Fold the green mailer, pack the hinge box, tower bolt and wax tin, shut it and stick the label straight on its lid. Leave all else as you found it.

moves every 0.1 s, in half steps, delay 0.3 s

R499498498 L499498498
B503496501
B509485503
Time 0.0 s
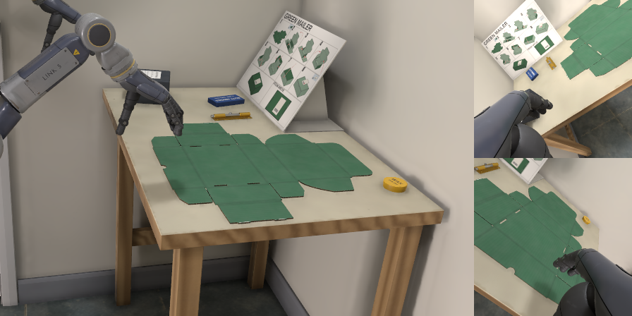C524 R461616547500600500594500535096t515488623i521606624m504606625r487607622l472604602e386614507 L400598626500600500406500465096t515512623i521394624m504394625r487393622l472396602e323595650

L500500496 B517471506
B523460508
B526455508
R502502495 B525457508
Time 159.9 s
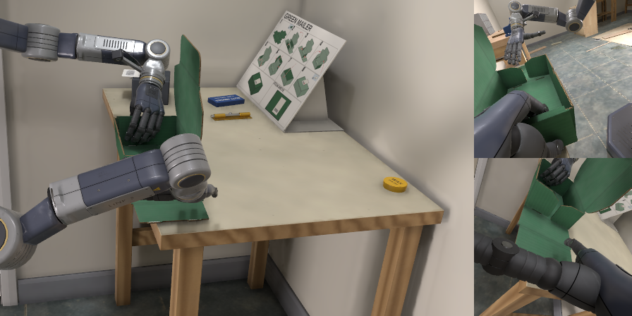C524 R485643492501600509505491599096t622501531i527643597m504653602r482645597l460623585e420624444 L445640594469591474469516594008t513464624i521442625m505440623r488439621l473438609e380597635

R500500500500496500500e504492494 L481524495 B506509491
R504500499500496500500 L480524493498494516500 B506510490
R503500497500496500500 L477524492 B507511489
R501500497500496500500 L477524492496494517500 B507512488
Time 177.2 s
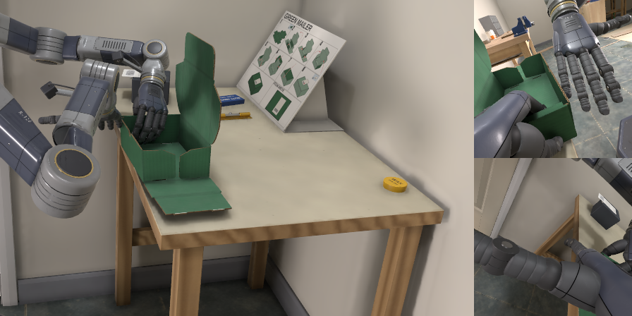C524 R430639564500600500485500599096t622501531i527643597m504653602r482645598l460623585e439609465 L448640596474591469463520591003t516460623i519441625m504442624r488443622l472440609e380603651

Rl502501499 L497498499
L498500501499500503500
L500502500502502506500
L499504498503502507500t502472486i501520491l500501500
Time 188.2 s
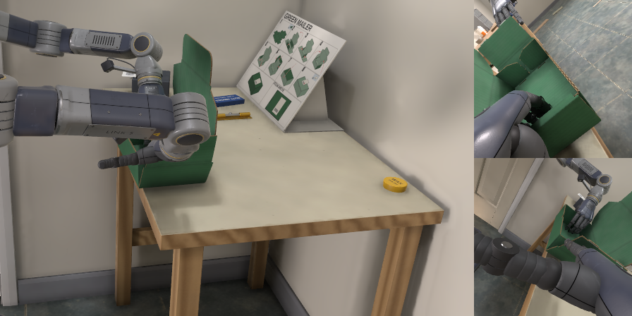C524 R473626501497599510472489595096t622501531i527644596m504651604r483645597l460623585e422567433 L455643596502600497471503596062t515492625i521416626m504414625r488414622l473415610e380599653

Rm496508489
Rm489504494 Li500499500m501495502
Rm489504494
Rm489504494
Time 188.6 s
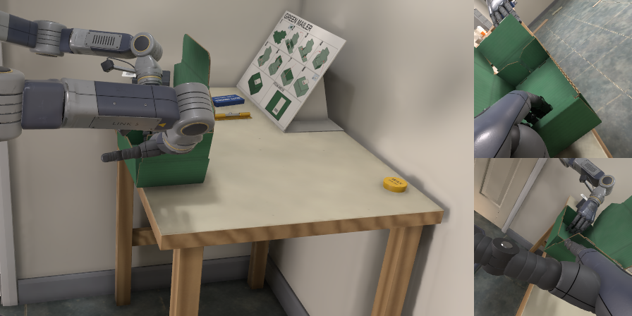C524 R473626502497600509471491595096t622501531i527644596m511654601r483645597l460623585e422567434 L455643595502600497471503596061t515492625i521417626m504415625r488414622l473415610e380599653

Rm489504494
R499498507t490490533i496471523m499463520r505453525l509483516 Li499499500
R496496512t469485562i494450529m504443521r505450525l512473521 L494522502
R495494519503500501500t440489578r504457517 L494524502i499498500
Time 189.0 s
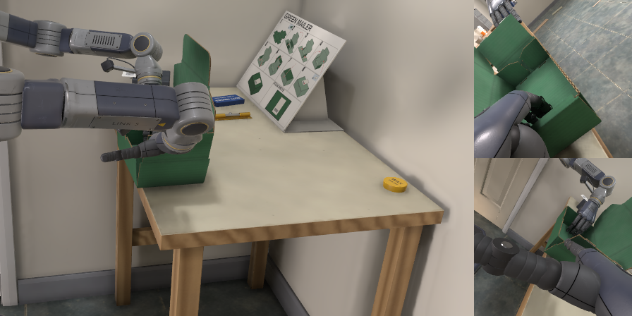C524 R473625502497600509471490595096t622501531i527644596m500652604r483645597l460623585e422567434 L455643596502600497471503596062t515492625i521416626m504414625r488414622l473414610e380599653

R493492526t415503563i498474508r501482502 L494526500
R494490533503498501500t420513535i500486501m501490500r500488500l501495503 L494528500m500497502
R493488535503498501500i500494500m500490500r500494500l501495502e510492509
R493488535503498501500t477510502i500495500m500495500r500494500l501494503e513498510
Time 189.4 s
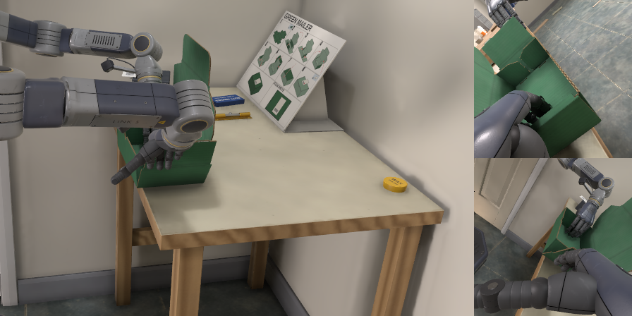C524 R472624506496599511471489595095t567486612i521596625m504596625r487595621l472597606e423567434 L455643596502600497471504596062t515492625i521415626m504414625r488414622l473414610e380599653

R493486535503498501500t494509500i500496500m500495500r500497500l501493502e512512508 Li500498499
R492486540503498501500t499509500e514520509 Lm501497502
R490486545503496501500i500493500m500500499e516508513 Li500496500
R488486550t501518500i500488500m500499499
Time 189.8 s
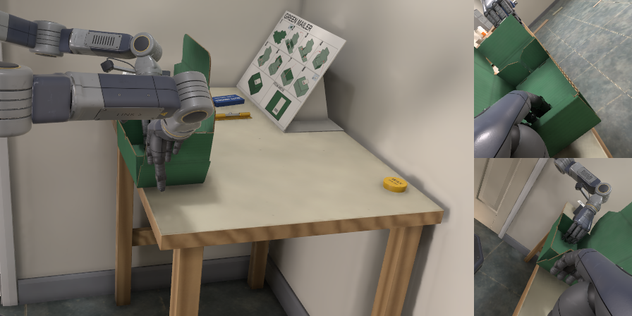C524 R471622512496599512470487594072t515500625i521589625m504584626r487588621l472591608e425568436 L455643596502600497471504596061t515492625i521416625m504414625r488414622l473414610e380599653

R488486550500496500500t500502500i500501500m499506500 L493532505i499494501m500494503
R490486545500496500500i500504500m499508500 Lm500494503
R491488536503498501500m499508500 Li500500501
R489492537508498503500e513506512 Li500501500l500498499
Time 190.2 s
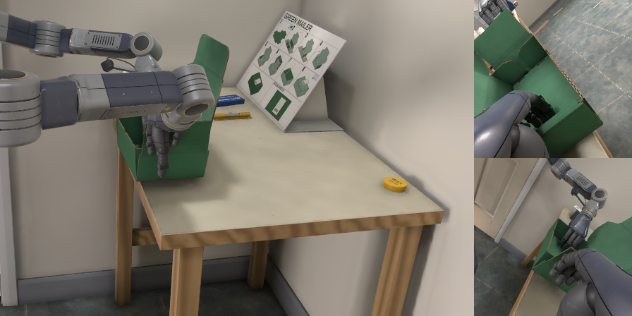C524 R469618522494599515468484593049t516515625i521579625m504581625r487586621l472588609e429569439 L455643595502600497471503596062t515492625i521414625m504415625r488414622l473414610e380599653

R488496539512500504500t500498500e509514507 Lm500496503
R488502541513500506500e509530507 Li501501500l499497499
R486508540515500505500e509548507 Li501501500e507504495
R488512535512500504500m501501500e504550505 Li501501500l499496499
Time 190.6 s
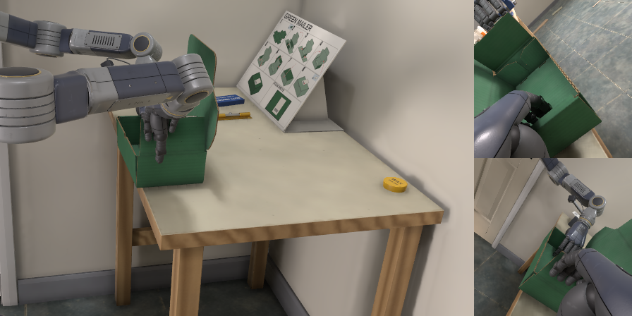C524 R467616530492598521467478592062t515509625i521585625m504587625r487586621l472588609e431570441 L455643596502600497471504596062t515491625i521413625m504415625r488414622l473415610e380599653

R491510525508500503500e505534507 Lt499501500i500502500
R496506517505500502500e505518507 Lt499500499
Re501508502 Lt499500499m499494503l499497499
Ri500503500m500501501
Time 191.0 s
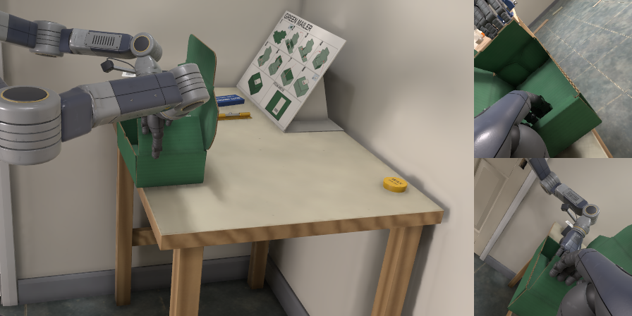C524 R464618537489595529468469590062t515508625i521583625m504586625r487586621l472588609e433579442 L455643595502600497471504596062t515492625i521414625m504415625r488414622l473414610e380599653

hold
Ri500504500 Lt500500501l500498499
hold
R499504503
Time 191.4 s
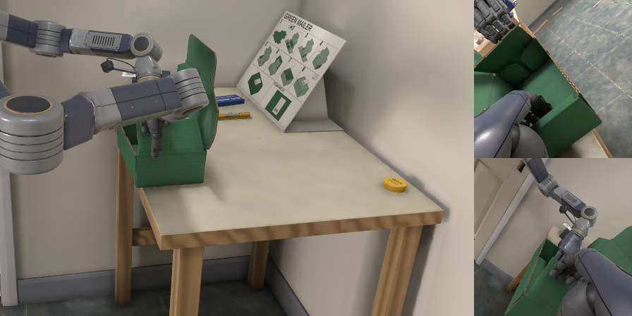C524 R464618539489595531468467589062t515508625i521584625m504586625r487586621l472588609e433580443 L455643595502600497471504596062t515492624i521414625m504415625r488414622l472412610e379599652

R499508509500500500500m499500500 Lm499493502l500498499
R498516516 Lt501500500l500498499
R496526523501500502500 Ll499497499
R496536527e509514512 Ll499497499
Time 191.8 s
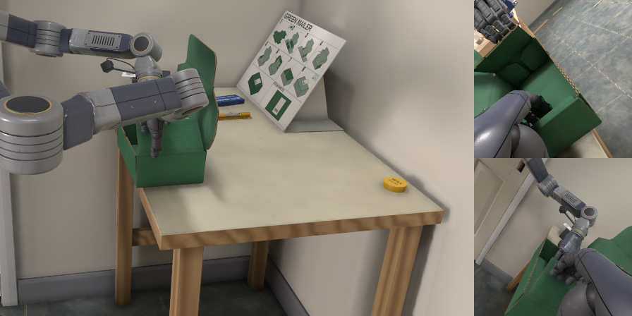C524 R464619539489594531468467589063t515508625i521585625m504586626r487586621l472588609e433581443 L455643595502600497471504596062t515492625i521415625m504415625r488414622l473414610e380599652

R501542525m500501500e510516513 Li500502500
R503540518497500497500i500499500e510514515 Lm500493503
R504532511i500498500e510508513
R504522505495500498500
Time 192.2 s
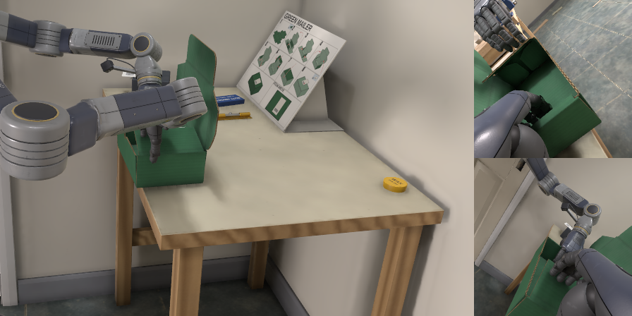C524 R464626544488594531468466589063t515508625i521587625m504585625r487586621l472588609e435585446 L455643596502600497471503596062t515491625i521414625m504415625r488414622l473415610e380599652

R501512504
R501504502 Li500503501
Rm500499501 Lt501501500
Li500503500
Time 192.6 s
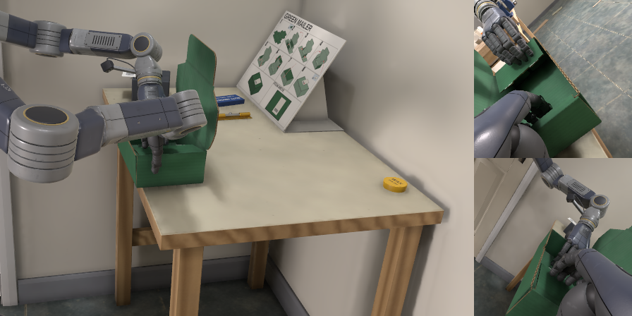C524 R464631546489595529468469589063t515508625i521585625m504586625r487586621l472588609e436585447 L455643595502600497471503596062t515491625i521414625m504415625r488414622l473415610e380599653

Rt500504500m500500501r500495500l500494500
R501502502498500501500t500511500m500500499r500488500l500487500
R501506502494500500500m500500499r500488500l500488500
R501510502489500500500t500510500r500488500l500488500
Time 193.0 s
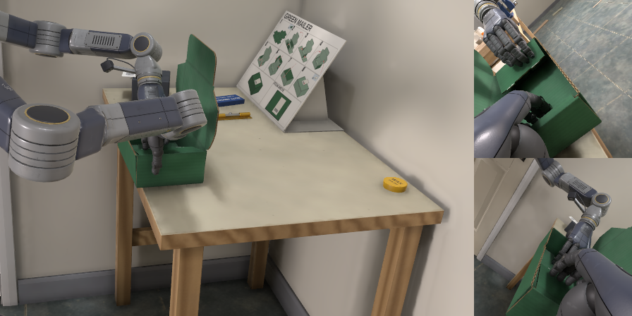C524 R464631546489595529468469589062t515509625i521585625m504586626r487585621l472586609e436585447 L455643596502600497471504596062t515492624i521415625m504415625r488414622l473415610e380599653

R501512502487500501500t500504499i500496500m500498500r500502500l500506500 Lt500501499
R501514502483500500500t500504499
R501518502478500498500t501505499i500495500m500496500r500502500l500507500
R501520502475500497500t501505499i500496500m500496500r500499500 Lt500500501
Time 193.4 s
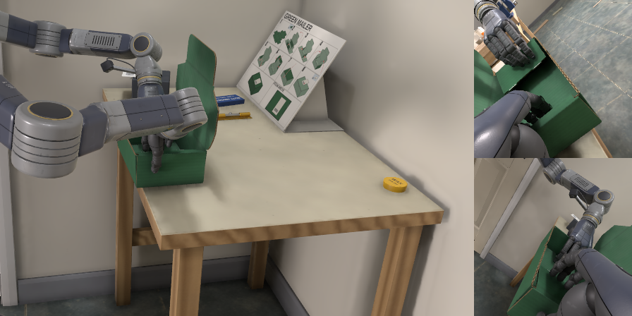C524 R464632546489597524467474591055t515516625i521585625m504586625r487576622l472572609e438583449 L455643596502600497471504596062t515492624i521415625m504415625r488414622l473415610e380599653

R502522499475498497500t500505500i500496500l500497500e519462527 Lt500499501
R502524495475498497500t500505500i500496500m500497500r500498500
R502526495476498499500m500497500l500497500 Li500501500
R502522495480500499500t500504500i500496500m500497500l500497500
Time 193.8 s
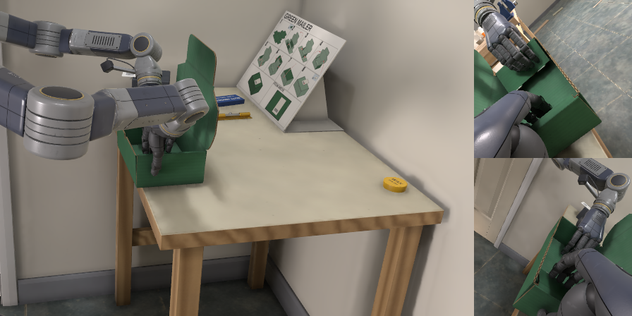C524 R465635545490599508467489594046t515520624i521580625m504582625r487579622l472580609e442576454 L455643596502600496471504596063t515493624i521415625m504415625r488414622l473415610e379599653

R504514494486500497500t500504500i500496500m500497500l500497500 Lm499493503
R504508494t500504499i500496500m500497500r500499500l501497500
Rt500503499i500496500m500497500l501497500
Rt500503500i500496500m500497500r500499500l500497500
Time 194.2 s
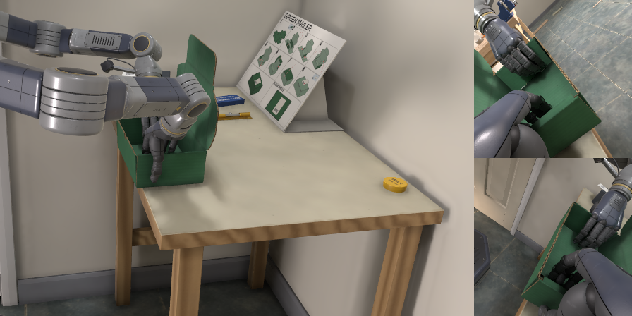C524 R465640543492599492466505594038t515525624i521577625m504579625r487577622l472577609e445572459 L455643596502600497471504596062t515492625i521415625m504414625r488414622l473415610e380599653

R500500500t500502500m500497500 L500500500500500500500
Rt500502500i500496500r500499500l500498500 Li501500501
Rt500503499i500496499m500497499r500499500l500497500 Li500499500m500497500
Rt500505499i500495499m500497500r500499500 Lm500501499
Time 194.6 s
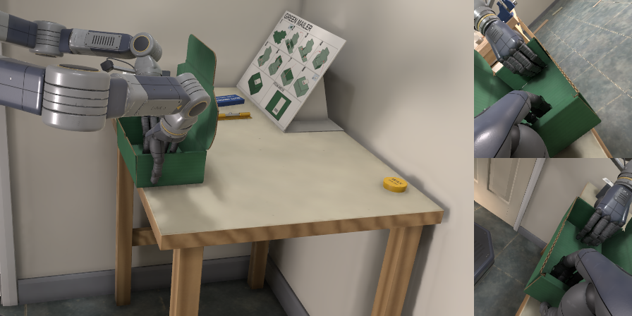C524 R465641543492599490466507594031t516529623i521574625m504575625r487577622l472573609e445572459 L455643596502600497471504596062t515492625i521416625m504414626r488414622l473415610e379599653

Rt500506499r500499500 Lm500502499
Rt500507498i500495499r500498500 L497504499m500504499
R496500500t501508498i499495499m500497499l500499500 L493514499506500504500m500504499
R494500496t501509498i499494499m500496499r500498500 L488526498511500506500m500505499
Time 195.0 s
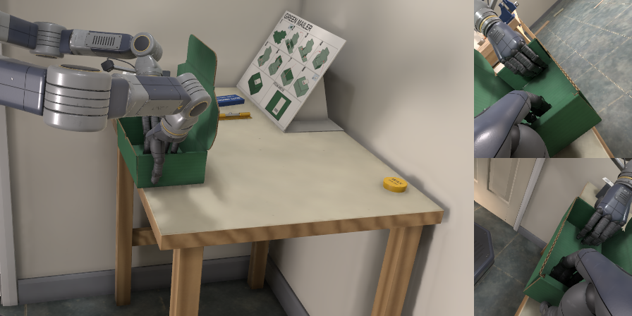C524 R466641543492599490466507594028t515530623i521571625m504573625r487576622l472570609e445572459 L456643596503600496471505596064t515492625i521415625m504409627r488414622l473415610e379599653

R495498493505500502500t501510498i500493499r500498500 L487528501
R498498494510500504500t501510497i500492499m500495499 L488528503m501505501
R500496496515502505500t502511497i500490498m500494499r500498500l500499500 Li501499501m502506501
R500494496517502506500t502512496i500489497m500493498r500497499l500498500
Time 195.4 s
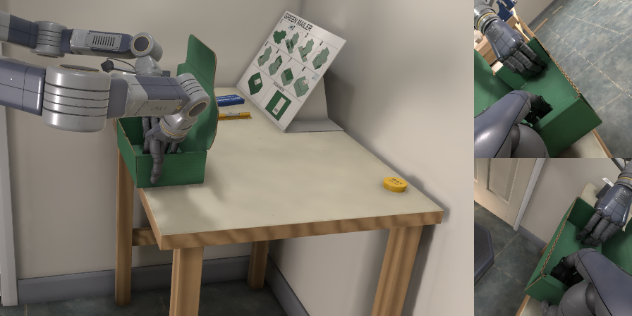C524 R465641542492599491466506594025t515532623i521571625m504572625r487573622l472569609e444572458 L455643595502600498470502595063t515492625i520415625m503411625r488414622l473415610e380599652

R501492493518502508500t502513496i500488497 Li502499501m502507501
R501492493516502507500t502514495m500493498 Lm502507501
R502492495516502507500t503515495i499489498l501498500e487522484 Lm501507501
R502490495517502506500t503516494i499488497m501493498e488522486 Lm501508501
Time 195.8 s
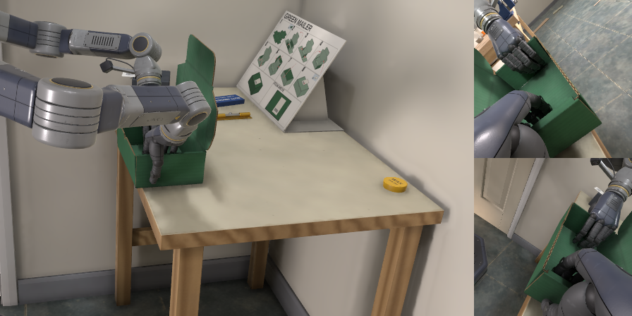C524 R465640542488599503467493594023t515533623i521570625m504571625r487571621l472568609e441579453 L455643595502600497470503595063t515492625i520415625m504412625r488414622l473415610e379599653

R502490495517502506500t503517494i499487497r500498500e485526484 Li502498501
R504490494517502506500t503519493i500486496m501492497e486524486
R504490494515502505500t503519493m500492498l500497499 Lm501509501
R502490495512504504500t503520492i500486496r500498500 Lm501509500
